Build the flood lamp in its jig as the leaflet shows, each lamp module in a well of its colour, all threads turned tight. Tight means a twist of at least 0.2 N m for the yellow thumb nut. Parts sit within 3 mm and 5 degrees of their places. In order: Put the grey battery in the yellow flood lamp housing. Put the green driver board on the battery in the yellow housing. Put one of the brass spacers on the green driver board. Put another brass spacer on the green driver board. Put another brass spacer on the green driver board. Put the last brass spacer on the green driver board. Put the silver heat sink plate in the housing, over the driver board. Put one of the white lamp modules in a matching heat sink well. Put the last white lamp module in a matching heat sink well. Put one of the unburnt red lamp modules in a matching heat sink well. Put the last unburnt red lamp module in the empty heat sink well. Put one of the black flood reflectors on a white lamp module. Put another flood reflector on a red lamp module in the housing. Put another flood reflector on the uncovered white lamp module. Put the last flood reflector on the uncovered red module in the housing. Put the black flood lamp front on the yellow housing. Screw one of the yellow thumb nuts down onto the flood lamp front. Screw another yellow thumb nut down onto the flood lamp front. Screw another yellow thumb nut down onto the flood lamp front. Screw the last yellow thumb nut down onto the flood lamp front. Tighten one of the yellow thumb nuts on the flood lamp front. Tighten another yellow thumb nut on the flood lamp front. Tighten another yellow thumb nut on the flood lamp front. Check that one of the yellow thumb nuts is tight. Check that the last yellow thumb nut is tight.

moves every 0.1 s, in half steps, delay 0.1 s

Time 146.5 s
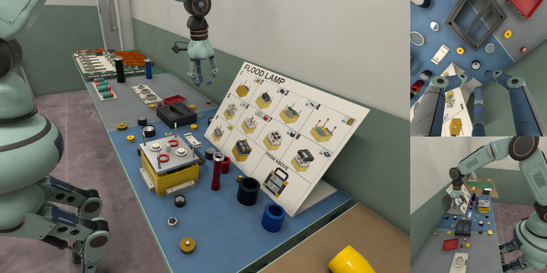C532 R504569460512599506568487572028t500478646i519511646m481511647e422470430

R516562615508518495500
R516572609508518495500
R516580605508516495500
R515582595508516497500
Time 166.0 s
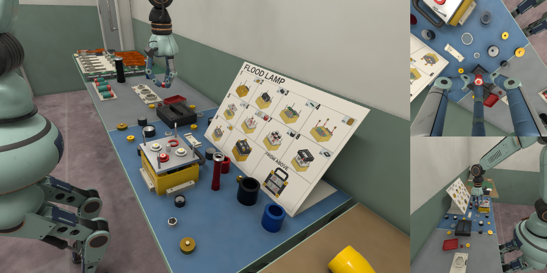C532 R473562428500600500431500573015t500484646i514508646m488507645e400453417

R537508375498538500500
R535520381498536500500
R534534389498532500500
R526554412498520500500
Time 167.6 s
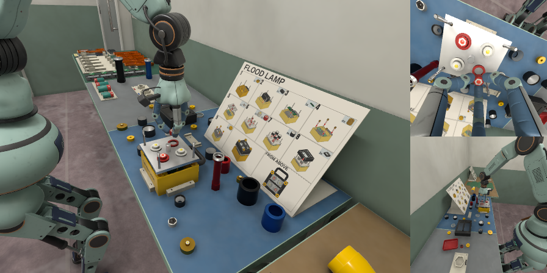C532 R484580387500600500463500593016t500484646i514508646m487507645e418463404

R500528500
R500522500
R500518500
R500514500
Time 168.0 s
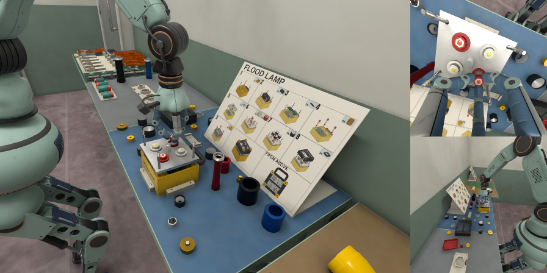C532 R484586387502600499463501593016t500484646i514508646m487507645e420465403

hold
hold
hold
Rt500503499i496497498m502498499
Rt500499500i499500500m501500500
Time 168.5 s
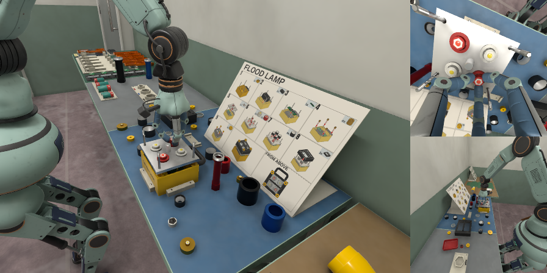C532 R484588387502600499463501593016t500484646i514508646m487507645e421466403

Rt500498500i502501500m498501500
Rt500497500i503502500m497502500
hold
Ri502501500
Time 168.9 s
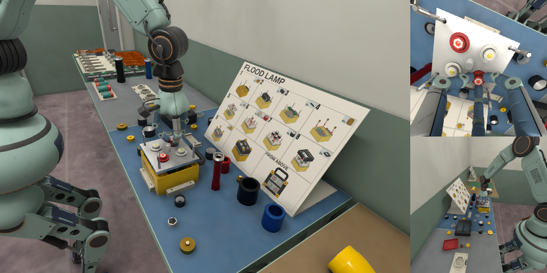C532 R484588387502600499463501593020t500481646i516509646m486508646e421466403

Rt500499500m497502500
Rt500499500i501501500
Ri501501501m497502501
Rt500499500
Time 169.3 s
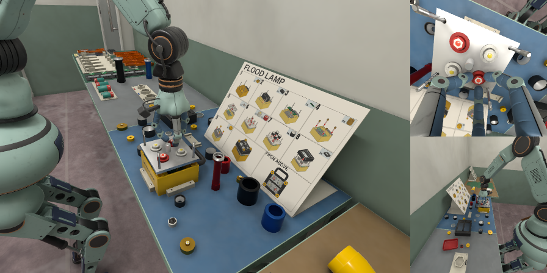C532 R484588387502600499463501593026t500479646i518510646m482510646e421466403

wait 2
R498478500t500491500i507504500m493504500
R494452502500504500500
R484428507500514500500
R471414514500526502500
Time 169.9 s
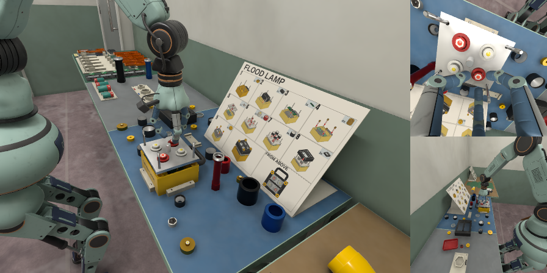C532 R483582387502600499464501593037t500473646i523513647m477513646e418463404

R454424523500532502500
R438450531500536502500
R434490533502538502500
R436528531502538502500
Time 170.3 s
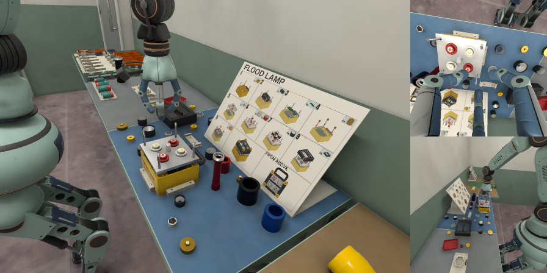C532 R474567392501600499487501599044t500470646i525515647m474515646e403454408

R446570528500538502500
R456596523500536502500
R463606519500536502500
R471600512500532502500
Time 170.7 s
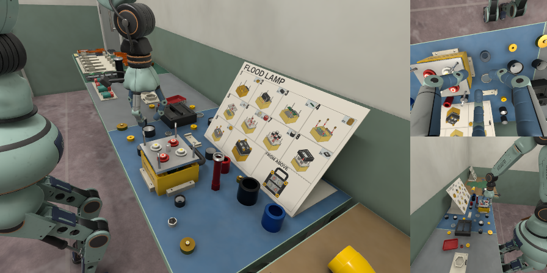C532 R462580398501600499515500599044t500470646i526515647m474515646e403454409

R482578507502520500500
R490554505502510500500
R494528502
hold
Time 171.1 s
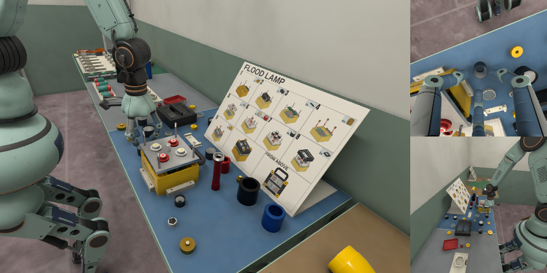C532 R457598400500600500532500595044t500470646i526515647m474515646e414460409

hold
hold
hold
R502516502
R502532504498500498500
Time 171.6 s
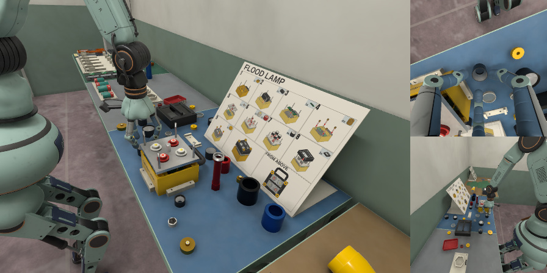C532 R457599400500600500532500595044t500470646i526515647m474515646e415461409

R500534502
R500528500
R500516500
hold
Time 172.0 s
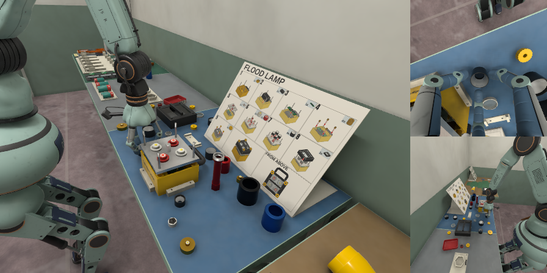C532 R457606401500600499532500595044t500470646i526515647m474515646e420465409

hold
Rt500505500i495497500m504498500
Rt500509500
Rt500504500m504498500
Rt500504500i495497500m504498500
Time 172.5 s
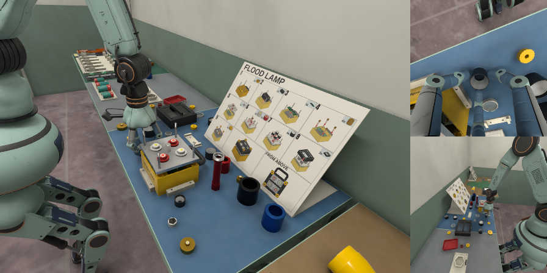C532 R457606401501600499532500595037t500474646i523513647m477513647e420465409

Rt500499500i499499500m504498500
Rt500502499i497498498m502499499
Rt500505498i493496496m506497497
Rt500508497i490495495m508496496
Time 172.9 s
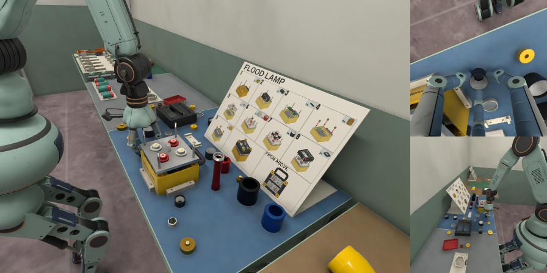C532 R457606401501600500532500595033t500476646i521512647m479512647e420465409

R500496500t500507498i491495497
R500478500m507496497
R502458498
R508436493
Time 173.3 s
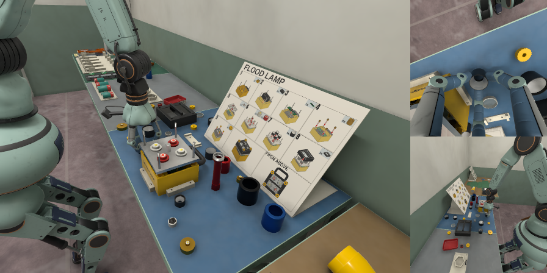C532 R457603401501600500532500595031t500477646i520512646m480512646e419464409

R515420489
R523402484
R528392478t500507497i490494495m509495496
R542402469t500508497i489493495m510494496
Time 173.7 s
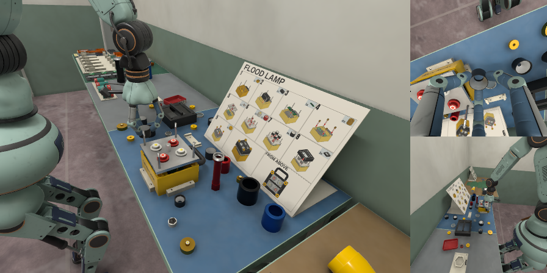C532 R461584398501600499532500595031t500477646i520512647m480512646e407456409

R557422458t500509496i488493494m511494495
R574456446
R584486438
R584502438i489493495
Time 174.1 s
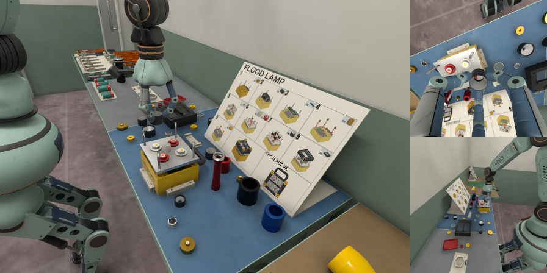C532 R474569387500600499532500595030t500477646i519512646m480512646e404455407

R574508444
R557508458
R542508469
R523504482
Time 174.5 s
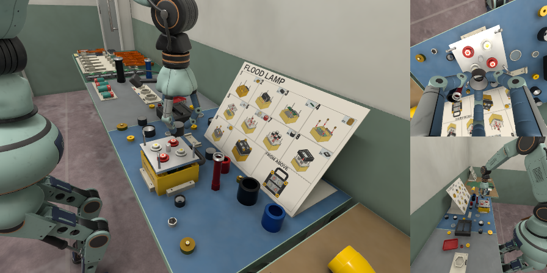C532 R489571376500600500532500595030t500477646i519512646m480512646e417463400

hold
hold
hold
hold
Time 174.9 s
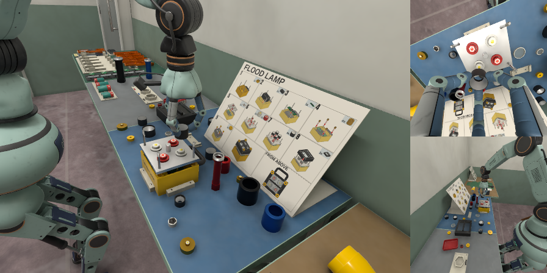C532 R491571375500600499532501595030t500477646i519512646m480512646e419464399

hold
hold
R500518500
R500538500
R498542500
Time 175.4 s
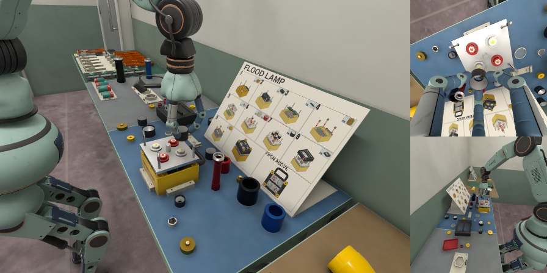C532 R491574375500600499532501595030t500477646i519512646m480512646e420465399

R498534500
R498526500
R500522500
R500518500
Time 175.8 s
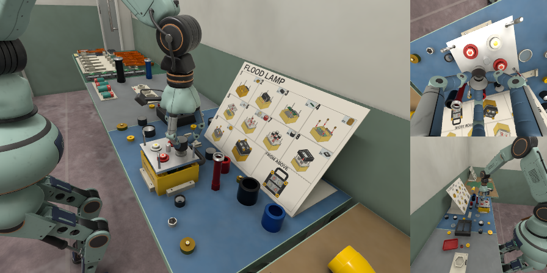C532 R490581375500600499532501595030t500477646i520512646m480512646e423467398

R500514500
R500510500
R500510500
hold
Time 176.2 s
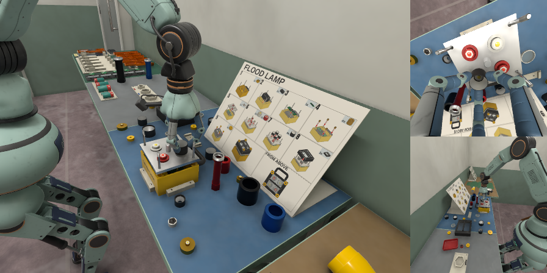C532 R490584375500600499532501595030t500477646i520512646m480512646e424469398

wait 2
Rt500506498i492495497m508495497
R500500500t500502499i497498499m503498499
Rt500499500i501501500m499501500
R500496502t500497500i503502500m497502500
R498478504t500496500i504502500m496502500
R495460510
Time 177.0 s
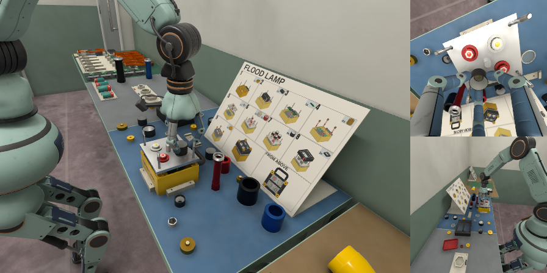C532 R490584375500600499532501595034t500476646i521513647m478513646e424469398

R480458534t500497500i503502500m498501500
R462466559500500502500i502501500m499501500
R448466584t500498500i502501500m499501500
R437466601
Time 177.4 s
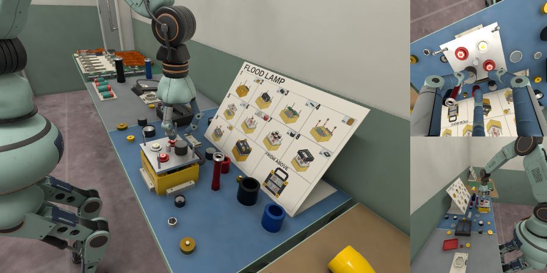C532 R486576382500600499532501595041t500472646i525514647m475514646e418463402

R432470607t500499501
R432474609
R430484611
R430498611
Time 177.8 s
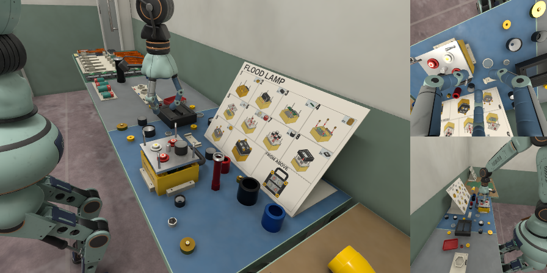C532 R472569405501600499532501595044t500470647i526515647m474515646e403454412

R434522609
R437546601
R443570594
R448584584
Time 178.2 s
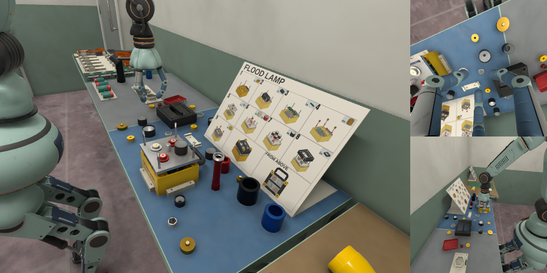C532 R458573429500600499532501595044t500470647i526515647m474515646e395452417

R455588575
R461584565
R471572546
R484554527
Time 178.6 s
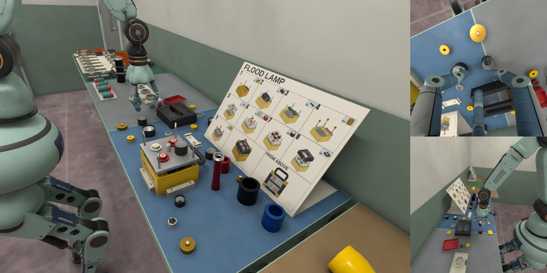C532 R448591446500600499532501595044t500470647i526515647m474515646e403457426

R493530513
R496510504502500500500
hold
R500500498
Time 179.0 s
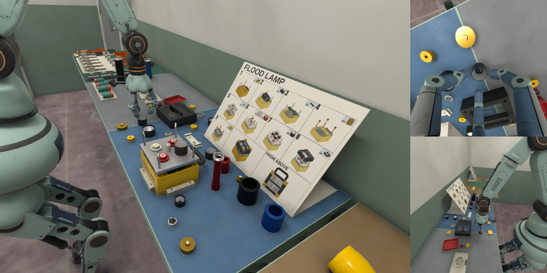C532 R445599450500600500532500595044t500470647i526515647m474515646e407460430

hold
hold
hold
R500516500
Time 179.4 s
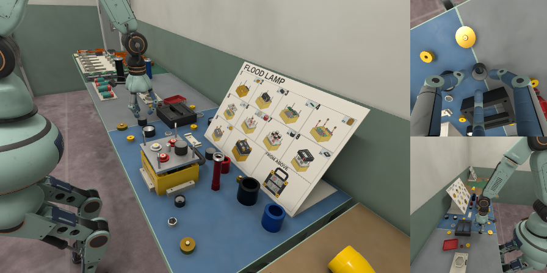C532 R445599449500600500532500595044t500470647i526515647m474515646e408460430

R498532502
R500536502
R500528500
R500516500
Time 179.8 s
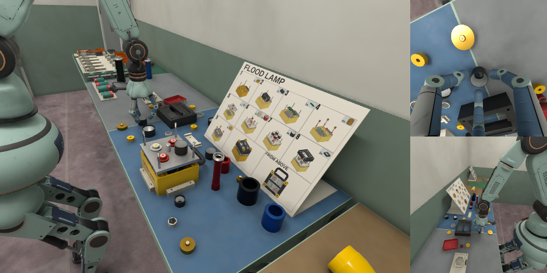C532 R445605450500600500532500595044t500470647i526515647m474515646e411463432

hold
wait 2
Rt500506500i496497500m504498501
hold
Rt500506500i496497500m504498500
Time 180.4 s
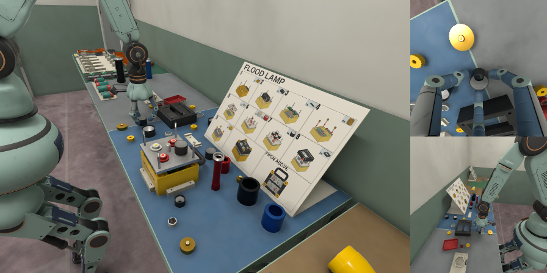C532 R445606450500600500532500595042t500471647i525515647m475514646e413465433

Rt500505500i495498500m505497500
Rt500501499i499500499m502499499
Rt500504498i494497498m506496498
Rt500508496i490494495m510494495
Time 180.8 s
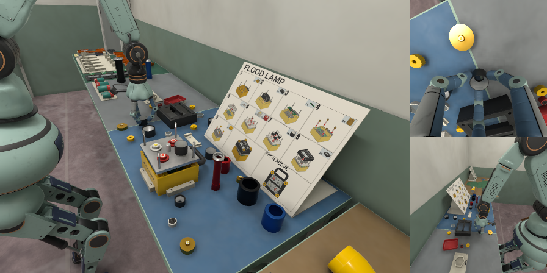C532 R445606450500600500532500595033t500477647i522513647m478513647e413465433

Rt500510496i487492494m513493494
R500488498
R502466494
R508446477500504500500i488494495
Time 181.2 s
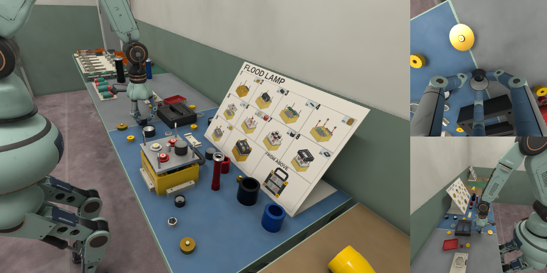C532 R445605450500600500532500595030t500478646i521511646m480512646e412464433

R521436452500510500500m511493495
R531426432500516500500
R536420417500518500500
R539418409500518500500
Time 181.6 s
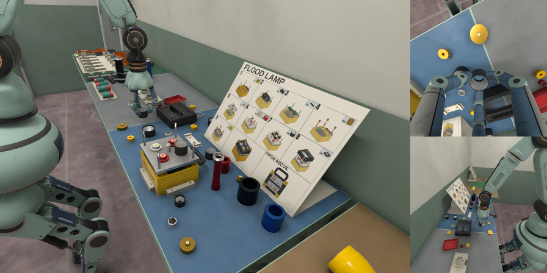C532 R449591440500600500538499592030t500478646i521512646m480512646e403456424

R543422405498518500500
R547430396498518500500
R548446390498518500500
R550466386498518500500
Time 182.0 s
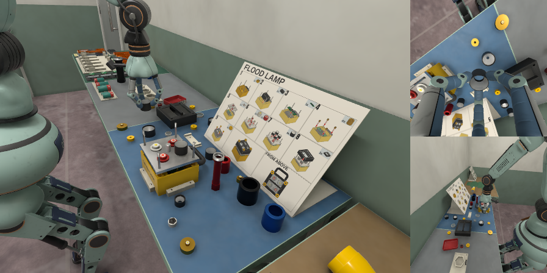C532 R458574419500600501551499586030t500478646i521512646m480512646e395451415

R553486382498516500500
R552500384498514500500
R546506392498510500500
R543508405
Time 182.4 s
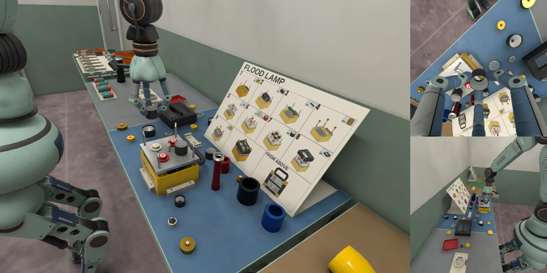C532 R469570393500600501561499579030t500478646i521512646m480512646e402454408

R541508409
R536508419
R527508436
R519504458
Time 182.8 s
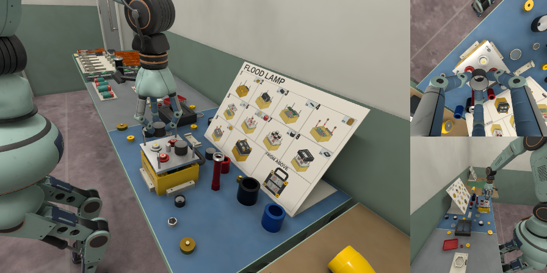C532 R477571374500600501562500578030t500478646i521512646m480512646e411459400

R509502481
hold
hold
hold
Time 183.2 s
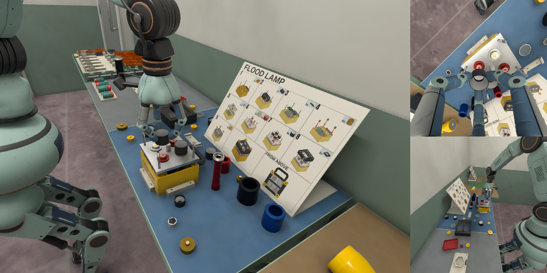C532 R479572368500600500562500578030t500478646i521512646m480512646e414460397

hold
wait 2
R500522500
R498544500
R500544500
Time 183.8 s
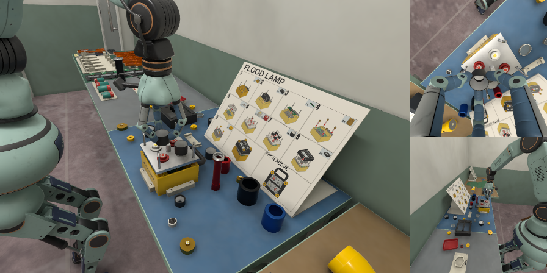C532 R479574368500600500562500578030t500478646i521512646m480512646e414461397

R500534500
R498524502
R500520502
R500516500
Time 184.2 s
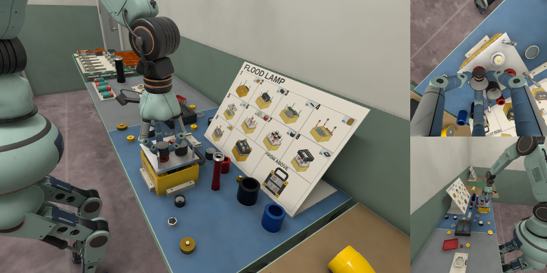C532 R479582368500600500562500578030t500478646i521512646m480512646e418464396

R500512498i489493495
R500508500
hold
hold
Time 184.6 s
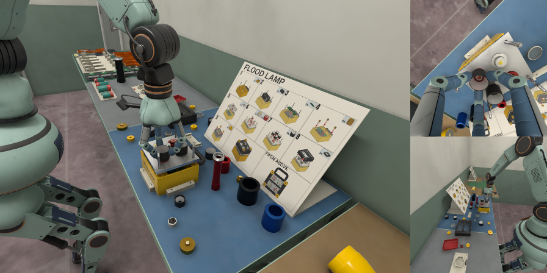C532 R479584368500600500562500578030t500478646i521511646m480512646e419465395

hold
R500500500t500504499i494496498m506496498
R500498500t500499500i499500500m501500500
Rt500498500i502501500m498501500
R500494500t500496500i504502500m496502500
R500472502500502500500t500493500i506504500m494503500
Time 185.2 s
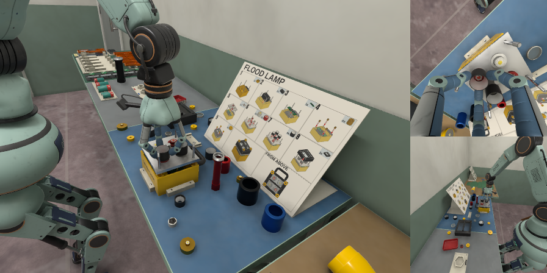C532 R479584368500600500562500578034t500476646i523512646m479513647e419465396

R505446510
R516422533500504498500i502502500
R528408556500508498500
R535400570500510498500
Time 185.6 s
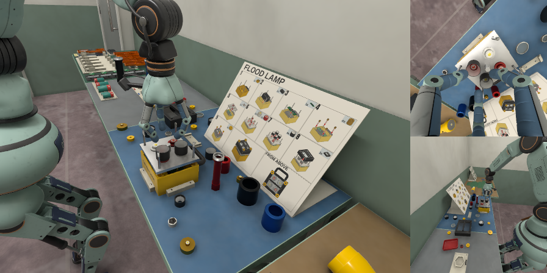C532 R481571373501600500564500577046t500469646i527515646m473515647e414461399

R538396575500510496500
R538398579500510496500
R538402585500512496500
R541414597500512496500
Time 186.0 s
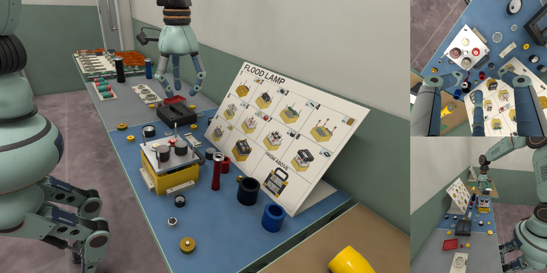C532 R490548390504600499570498571046t500469646i527515646m473515647e408457406

R540432609502512498500
R541460621502512496500
R543484625502510496500
R549496625502510496500
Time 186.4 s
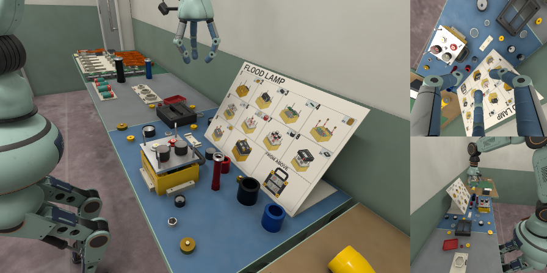C532 R499536415507600498577496564046t500469646i527515646m473515647e409457412

R559500622502512496500
R567502621502512496500
R571506615502510496500
R574518611502508494500
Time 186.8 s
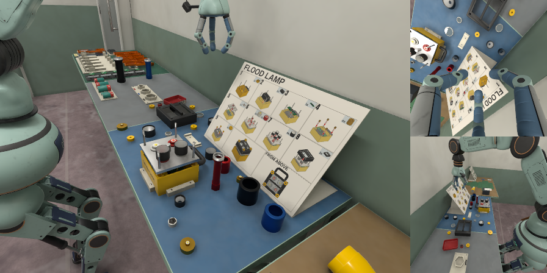C532 R513535441509600497582494557046t500469646i527515646m473515647e421467422

R574534603502508494500
R560558584502508496500
R545578561
R529588538
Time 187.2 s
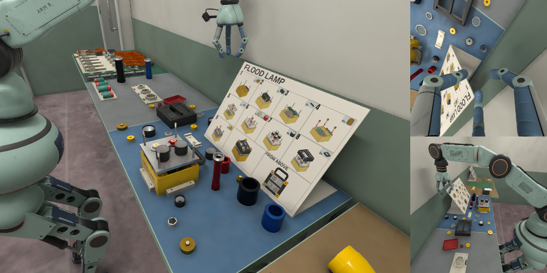C532 R527545462511599497585492552046t500469646i527515646m473515647e437490433

R518594523
R509598511
R504600504
R502602500
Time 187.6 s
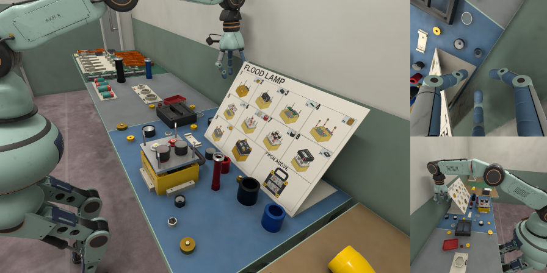C532 R530566467512599497585492552046t500469646i527515646m473515647e442501437

R502600500
R500598500
R500596498
R500580500
